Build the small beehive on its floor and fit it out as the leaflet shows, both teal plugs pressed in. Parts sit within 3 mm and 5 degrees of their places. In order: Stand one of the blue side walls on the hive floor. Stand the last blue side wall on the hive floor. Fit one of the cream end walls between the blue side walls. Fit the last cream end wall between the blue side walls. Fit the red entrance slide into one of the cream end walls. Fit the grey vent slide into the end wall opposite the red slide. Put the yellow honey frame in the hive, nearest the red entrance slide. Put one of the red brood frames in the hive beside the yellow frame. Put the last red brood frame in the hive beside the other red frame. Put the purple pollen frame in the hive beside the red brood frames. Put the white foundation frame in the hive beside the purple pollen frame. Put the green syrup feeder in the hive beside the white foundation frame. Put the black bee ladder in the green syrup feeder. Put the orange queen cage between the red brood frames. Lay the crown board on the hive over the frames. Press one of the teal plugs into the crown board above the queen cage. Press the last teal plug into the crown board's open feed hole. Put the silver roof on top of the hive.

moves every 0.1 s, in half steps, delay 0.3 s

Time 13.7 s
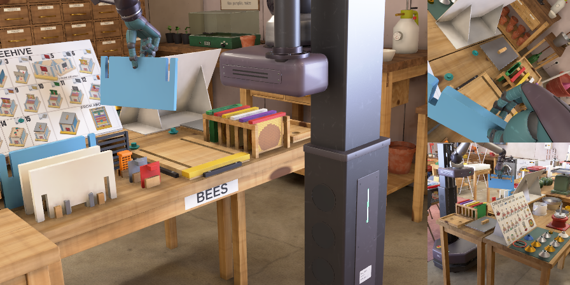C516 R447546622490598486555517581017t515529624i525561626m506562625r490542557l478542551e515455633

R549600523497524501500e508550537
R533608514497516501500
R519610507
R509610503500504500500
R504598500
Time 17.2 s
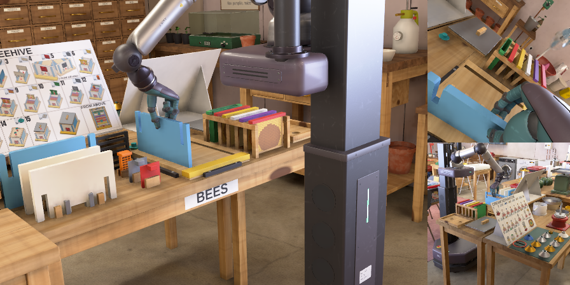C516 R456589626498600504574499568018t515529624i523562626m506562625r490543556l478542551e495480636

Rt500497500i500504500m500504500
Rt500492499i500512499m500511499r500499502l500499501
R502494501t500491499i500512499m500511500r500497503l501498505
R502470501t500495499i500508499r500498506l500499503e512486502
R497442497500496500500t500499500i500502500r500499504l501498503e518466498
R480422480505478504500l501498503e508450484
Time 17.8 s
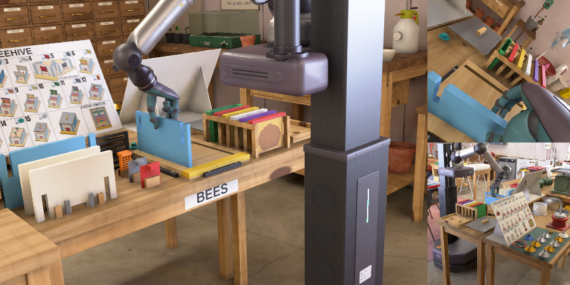C516 R456589626498600504574499568037t515520624i523573625m506572625r490541558l478541553e495480636

R459422461509456510500r500500502e496442471
R435446440516426519500r500500502l500500502e477452459
R418476427521404529500r500500502l500500502e465466455
R410498420523390536500r500500502e464480459
R409506419521386542500r500500502e471490470
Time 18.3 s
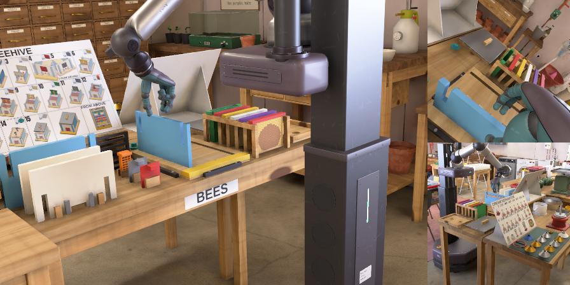C516 R450576621492599507558498582040t515519624i523575625m507575625r490540563l479539558e496470632

R407508418515390540500e477500481
R405508418508398531500r500500501e483508489
R403510417503414516500
R400510418501430498500
R395508420501450481500
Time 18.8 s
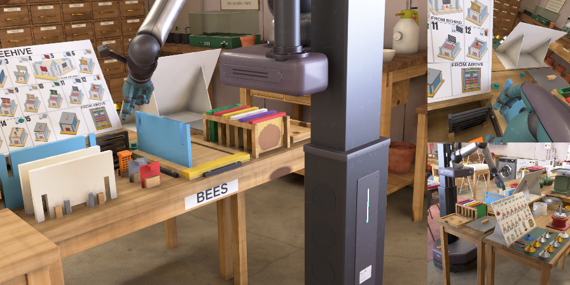C516 R429577605462593502486492599040t515519624i523575625m506575625r490540566l479538559e490468626

R393506422504466467500e440510437
R390504418509476459500e427520420
R390504416513480454500e420536411
R395502414515478459500
R404504419514474467500
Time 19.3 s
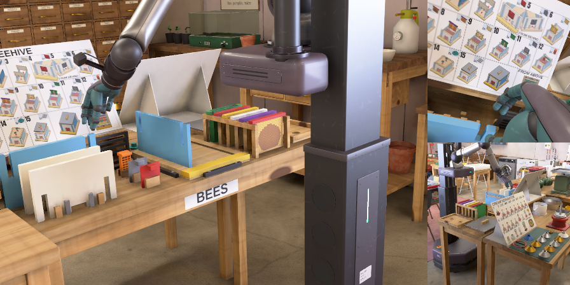C516 R408579588476597492451495587040t515519624i523575625m506575625r490540566l479538559e480470616

R426508436510474478500
R447510454507476488500
R471508474504484495500
hold
hold
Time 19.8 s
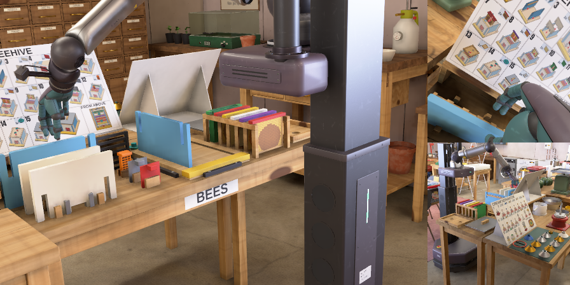C516 R390581573500600499437501577040t515519624i523575625m506575625r490540566l479538559e467479600

hold
hold
R504512501t500505500i500495500m500495500
R504526501
R504536501499498502500i500495500m500495500
R502540501t500503500i500495500m500495500
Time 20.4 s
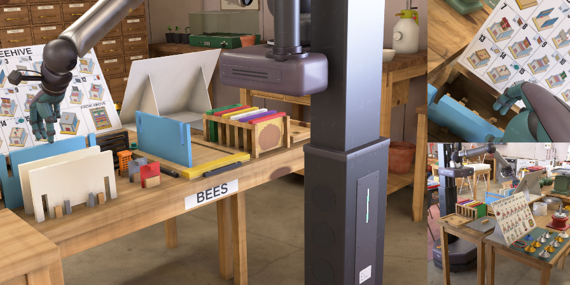C516 R388582572500600500434500575038t515520624i523573626m506574625r490540566l479538559e466481599

R504538501t500503500i500495500m500495500
R504534501t500503500i500495500m500495500
R504522500t500504500i500495500m500495500
R502510501t500504500i500495500m500495500
Rt500499500i500499500m500497500
